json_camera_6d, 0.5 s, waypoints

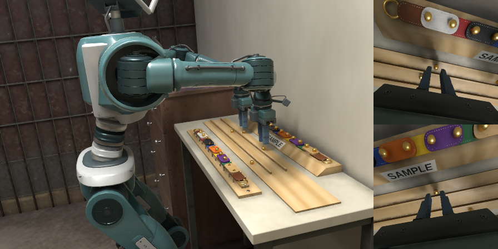R 282 55 1217, 10 95 29, 23 26 -94, 22. L 241 -1 1414, 10 96 28, 23 25 -94, 22. Base. Camera 1283, -9 -95 -29
{"right": {"position": [0.282, 0.055, 1.217], "rotation": [0.969, -0.157, 0.192, 0.228, 0.259, -0.939], "gripper": 0.022}, "left": {"position": [0.241, -0.001, 1.414], "rotation": [0.968, -0.155, 0.198, 0.233, 0.251, -0.940], "gripper": 0.022}, "base": [0.000, 0.000, 0.000]}

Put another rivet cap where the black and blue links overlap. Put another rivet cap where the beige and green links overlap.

{"right": {"position": [0.285, 0.081, 1.225], "rotation": [0.969, -0.158, 0.192, 0.228, 0.258, -0.939], "gripper": 0.022}, "left": {"position": [0.243, 0.024, 1.421], "rotation": [0.968, -0.156, 0.198, 0.233, 0.250, -0.940], "gripper": 0.022}, "base": [0.000, 0.000, 0.000]}
